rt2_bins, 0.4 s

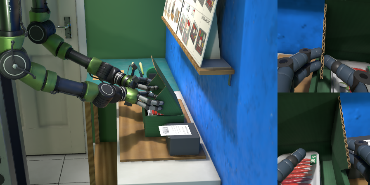R 553 -77 154, 97 -7 -25, -6 -100 3, 60, tips 0 -38 145, 12 38 146, -12 39 146. L 556 86 152, 97 3 -24, 3 -100 0, 0, tips 0 5 143, 12 -10 146, -12 -10 145. Base. Camera 395 -1361 724, 6 92 -38, 100 -6 0

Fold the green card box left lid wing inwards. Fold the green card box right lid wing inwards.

0 97 129 135 78 140 149 134 128 128 128 128 128 128 128 128 128 128 128 126 127 124 125 254 128 128 128 128 128 128 128 128 128 128 128 128
